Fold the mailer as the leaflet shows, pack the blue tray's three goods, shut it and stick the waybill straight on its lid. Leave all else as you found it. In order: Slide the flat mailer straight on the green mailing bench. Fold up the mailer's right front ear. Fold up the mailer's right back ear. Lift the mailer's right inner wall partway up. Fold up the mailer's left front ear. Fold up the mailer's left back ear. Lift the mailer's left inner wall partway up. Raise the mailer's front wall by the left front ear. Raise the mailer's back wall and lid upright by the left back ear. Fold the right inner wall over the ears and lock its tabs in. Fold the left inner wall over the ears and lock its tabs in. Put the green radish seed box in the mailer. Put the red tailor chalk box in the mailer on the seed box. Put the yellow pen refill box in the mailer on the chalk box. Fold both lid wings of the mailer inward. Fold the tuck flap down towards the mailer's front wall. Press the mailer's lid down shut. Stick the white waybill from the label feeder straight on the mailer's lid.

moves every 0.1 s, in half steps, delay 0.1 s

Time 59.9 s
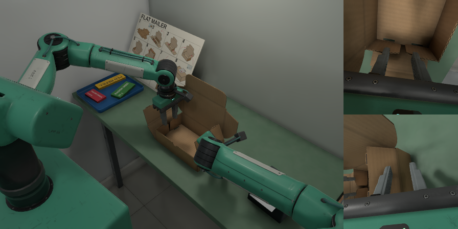C540 R530688422524564573558551436034e575637311 L489693464503600504426505433042e397621470

R494530526484500484500
R501536519469500471500
R507540513459500463500
R507538507459502463500
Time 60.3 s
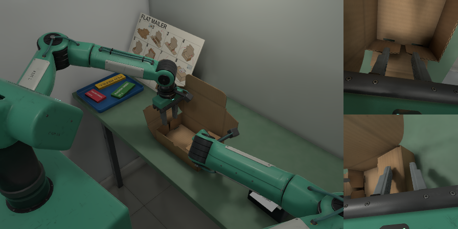C540 R528694427530568567562540433035e572636322 L489693464503600504426505433042e397620470

R507536503465502468500
R506534501473500475500
R506530501478500484500
R503518500487502489500
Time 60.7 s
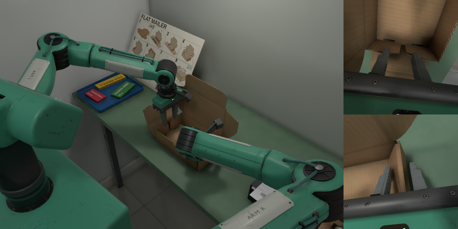C540 R529701428546574550567507427035e565631337 L489693464504600503426505433042e397620470

hold
R502502499
hold
R502502499498500501474
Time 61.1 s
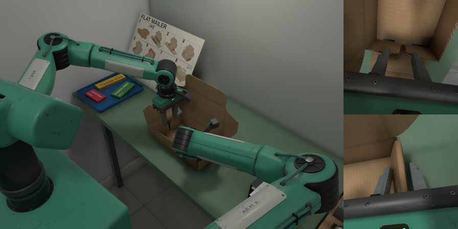C540 R529703429550574545567500426035e563631340 L489693464504600503426505433042e397620470

R505502497
R507502495500500500500
R513502491
R511504492
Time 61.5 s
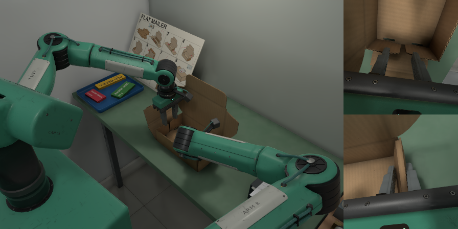C540 R529703428549574546567502426017e564631339 L489693464504600503426505433042e397620470

R508506497496500498496
R508508497
R508514497
R508520497499500498500
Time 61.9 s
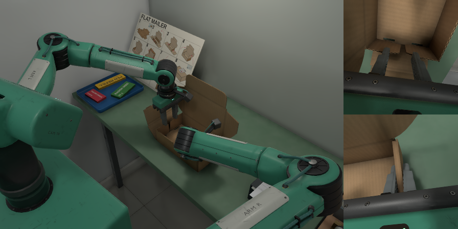C540 R530702428549574546567501426010e564631339 L489693464504600503426505433042e397620470

R508528497
R508536497
R508542497
R508546497
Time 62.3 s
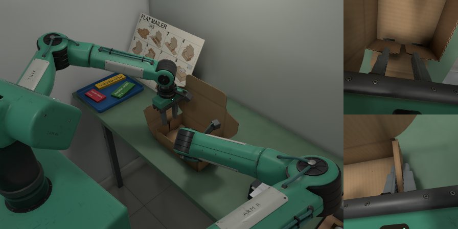C540 R530703428550573546567501426010e564632339 L489693464504600503426505433042e398620470

R506538498
hold
hold
hold
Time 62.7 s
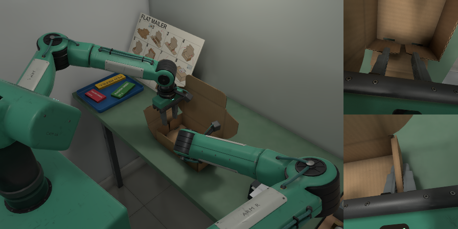C540 R530705427549574545567500426010e564633339 L489694464504600503426505433042e398620470

R507524500 L496510498498500504516
R507516500 L494488499498498501500
L490466503500486497500
L484438509503472490500e464470498
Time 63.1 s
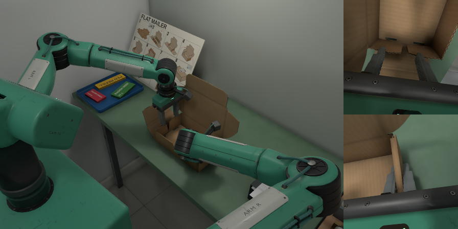C540 R529705427549575545568500427010e564632339 L488692464504600503427505432058e397620470

L480432520507452483500e444466498
L475448527508438477500e434476498
L472462533506432471500e427490498
L473470534504432468500e427500498
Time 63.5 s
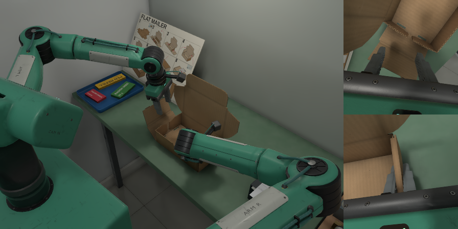C540 R530705427549575545568500426009e564632339 L483679469516598511459517410058e386614469

L472480537502432464500e424508498
L474490536498436462500e429518497
R508514497 L474496539495438459500e428526495
L474500539496438456500
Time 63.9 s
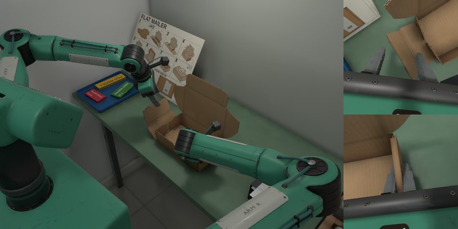C540 R530705427549575545568500426009e564632339 L477676477534591524512521403058e369615468

L475502537496440456500
L477504536495442459500
L481504531496450464500
L485502523497462472500
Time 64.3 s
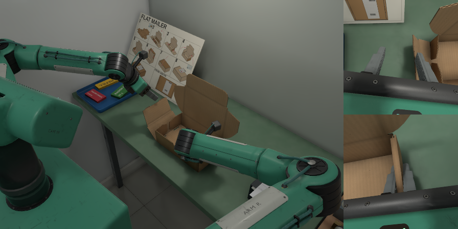C540 R530705427549575545568500426009e564632339 L471676485548579539556507418058e355623467

L492500513498478484500
hold
hold
hold
hold
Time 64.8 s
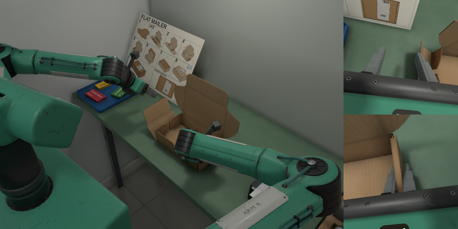C540 R530705427549575545568501426009e564632339 L470676488550574545567500426058e351626466

L500498497
L502498496
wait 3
L504520492500500500476
L507540485500498500500e516506506
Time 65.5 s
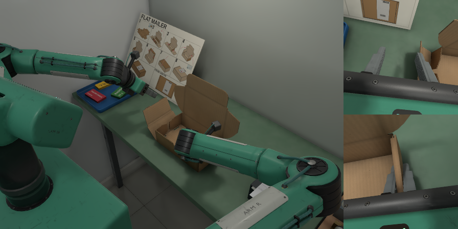C540 R530705427549575545568501426009e564632339 L470676488550574545567500426058e351626466

L511550477497498500500
L518544470495498496500
L528532463489498491500
L537514459484500484500
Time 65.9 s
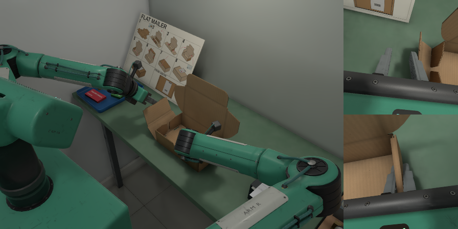C540 R530705427549575545568501426009e564632339 L472686484550574544568498427034e355628467

L541502454476500477500
L544496451471500474500e505514504
L542496455466500470500e498514501
L543496457465502468500
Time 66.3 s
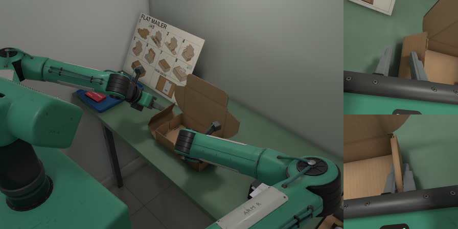C540 R530705427549575545568500426009e564632339 L480687475561572533567476430034e357631468

L543504464470502472500
L542512470478500479500
L538522478491500491500
L532528487507500507500
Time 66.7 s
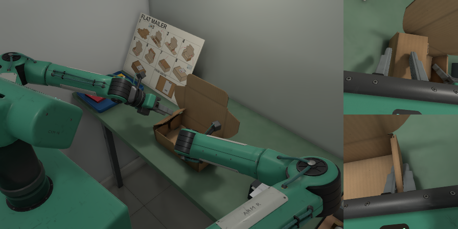C540 R530705427549575545567500426009e564632339 L489688467575564518559448438034e358636469

L522536496526500526500
L514540502540500538500e585478513
L508538504542500539500
L505538504540500535500
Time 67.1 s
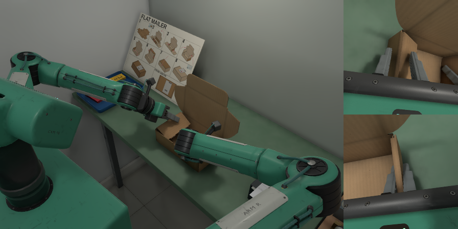C540 R530705427549575545567500426009e564632339 L494695465566570528564467431034e371636472

L504536502530500528500
L504528502521498519500
L501516502511498512500
L500506500503500505500
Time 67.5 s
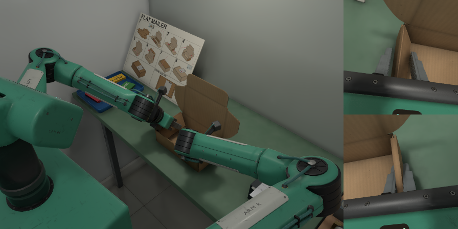C540 R530705427549575545567500426009e564632339 L495702466551574544568497427034e384635472

L500502500501500502500
hold
L500500500501500502474
L498500501
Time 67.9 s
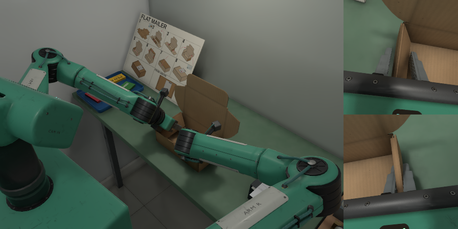C540 R530705427549575545567500426009e564632339 L495702466549574546568500427034e386635472

L496502505
L497500502
L497500502
hold
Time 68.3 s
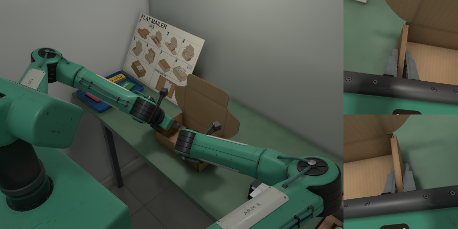C540 R530705427549575545567500426009e564632339 L494702467549574546568500427012e385635472

L498500501500500500496
L498506501
L498514501e503502500
L498520501
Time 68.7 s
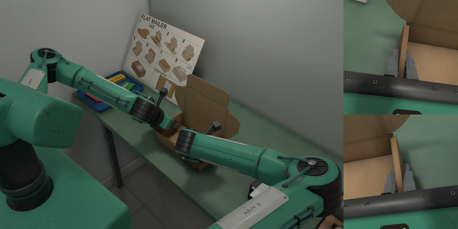C540 R530705427549575545567500426009e564632339 L494703467549574546568500427010e385635472

L498528501
L500534500
L500538500
L500538500
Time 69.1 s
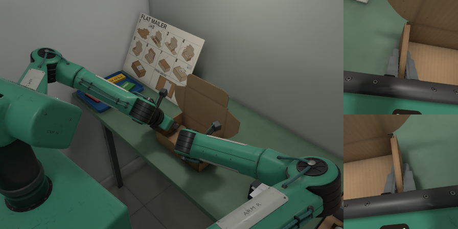C540 R530705427549575545567500426009e564632339 L494703467549573547568501427009e385635472

hold
hold
hold
R518512502 L506520501
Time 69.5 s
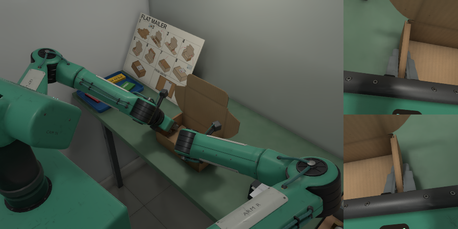C540 R530705427549575545567500426009e564632339 L494704467548575546568501427009e385635472

R535510504 L514512502
R558510505 L538510505500500497500
R574510504 L560510504e548504498
R577510501 L568510503
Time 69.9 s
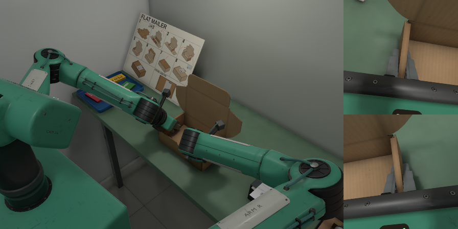C540 R534705428548575546569500427009e565632336 L497704468547575546569501428009e389635472

R574508501 L570510504
R561508503 L560510504
R546508502 L547510503
R527508500 L528510502
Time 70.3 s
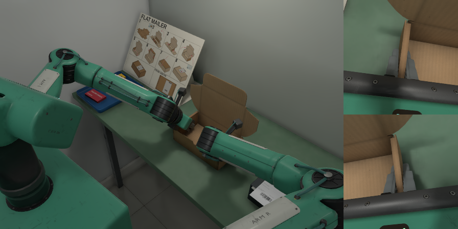C540 R548705429548575545568500427009e568631330 L511704469547575546569501427009e402635471

R513508501
hold
hold
R500500500500500500500 L500500500500500500500
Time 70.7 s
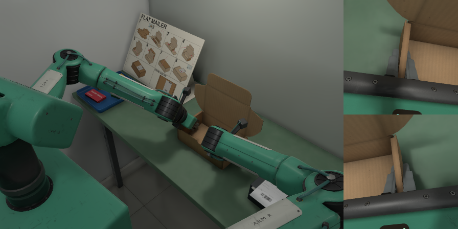C540 R551705429549575545568500427009e569631329 L514704469548575545568501427009e404635470

hold
hold
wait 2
R499498498500500500500 L499498498500500500500
hold
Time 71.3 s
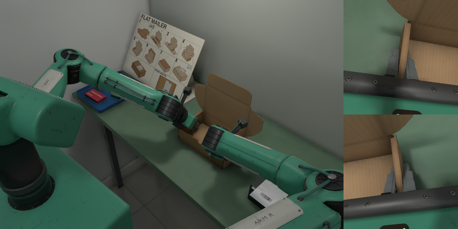C540 R551705429548575545568500427009e569631329 L514704469547576545568501427009e404635470

hold
hold
R499498498500500500521 L499498498500500500540
L499498498500500500540
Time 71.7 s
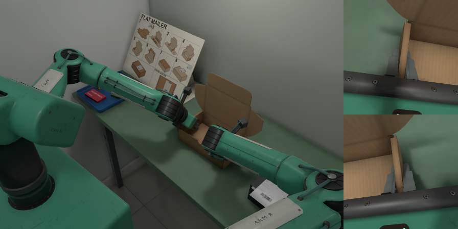C540 R551705429548575545568500427009e569631329 L514704469547576545568501427009e404635470

L499498498502500499540
L499500498502500499530
L499500498500500500500
hold
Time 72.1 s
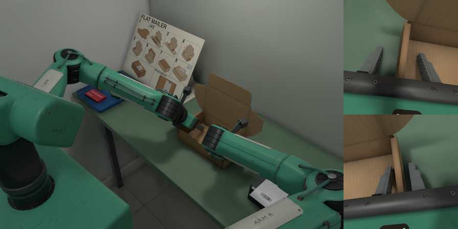C540 R551705429548576544568500427030e569631329 L514704469547576545568501427067e404635470

R499498498 L499498498
R498486497499504506500 L500486497497500502500
R498470497495508513500 L498470497490500507500
R497448495490510520500 L495446493483500517500
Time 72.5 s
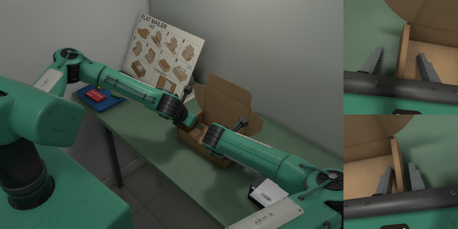C540 R551704429547578543567501425030e569630329 L514702469546578544568501427067e404634470

R493432490487512527500 L491430494477500524500
R494422485487520534500 L471432508472498530500
R496422481488530538500 L445446527467496536500e490464497
R501428477492542540500 L421466547462494537500e477482502
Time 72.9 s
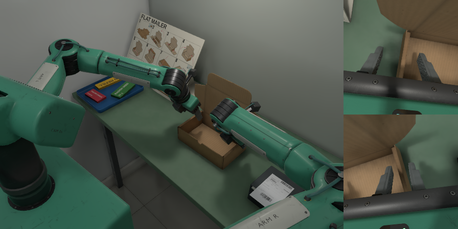C540 R550689427533590530556507417030e569624326 L510689471529591529569500428067e404626470

R507438468495556541500 L403484560462492537500e469496505
R512446465495564541500 L395498570468492531500
R513448466496564540500 L399498575477490524500
R512450469498564538500 L401502581486490515500
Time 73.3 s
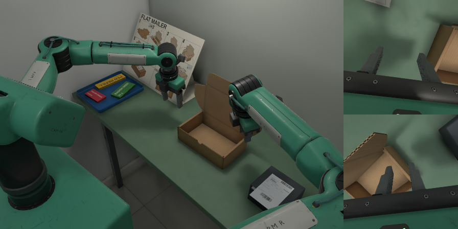C540 R552676420513598516513514402030e570620322 L489686484505600505574499432067e396623471

R513450471498564538500 L401504585493490507500e442510505
R520452483498564538500 L404504589500488503500e440502502
R529450499498566536500 L403502592501488502500
R537458528499562530500 L403504592500488500500
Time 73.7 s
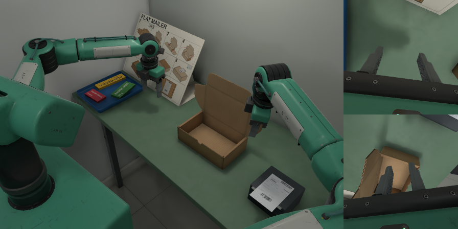C540 R556666416492599513462509408030e572620316 L468687503500600500579500439067e382625472

R544468555499554523500e484494546 L405506590500488500500
R539490561500544517500e482500557 L403504592503488500500
R526512553500530510500e483510549 L405504590503488500500
R511534532501516504500 L416516578500490500500
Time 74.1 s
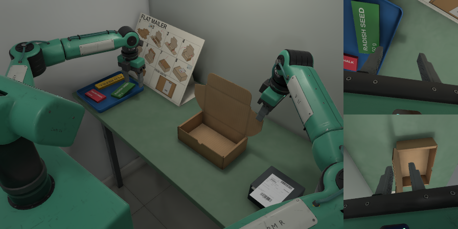C540 R564661427481597517430499429030e569619323 L447689523500600500584500446067e371628471

R496544515 L434530559500492500500
R492544506 L463538534e504514502
R493540505 L487540512
R496524501 L500526497
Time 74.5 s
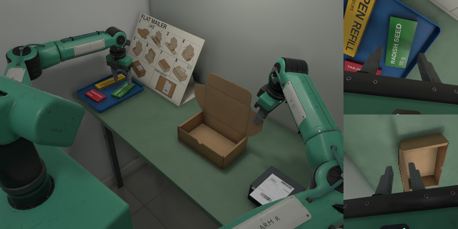C540 R563670431481597518427498432030e569623327 L435696534500600499586499450067e367631471

hold
hold
hold
R500498497
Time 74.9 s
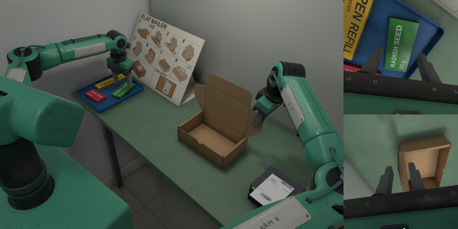C540 R563673431481597518427499432030e569625327 L435698534500600500586500450067e367632471

hold
hold
R503498493 L502496496
hold
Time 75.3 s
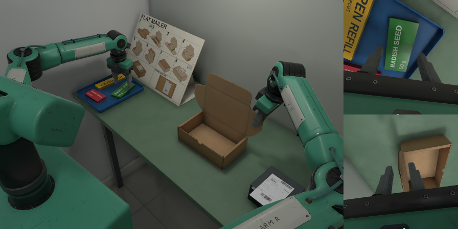C540 R563673431481597518427499432030e569625327 L435698534500600500586500450067e367632471

R501496494
hold
hold
R498498494500500500470 L495508496
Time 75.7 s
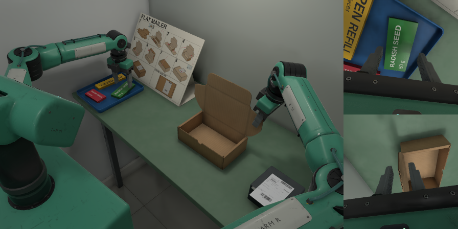C540 R563672431481597518427499432030e569625327 L435698534500600500586500450067e367632471

R496498491 L490520497
L493526497
L498526497
L499524498
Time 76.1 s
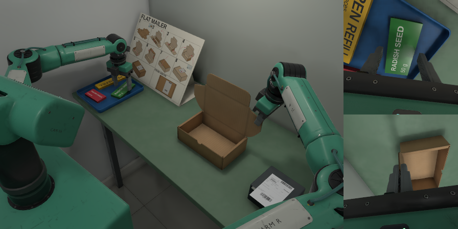C540 R563672430481597518427499432002e569624326 L434703534500600500586500450067e366634471

L499520498
L500510497
hold
hold
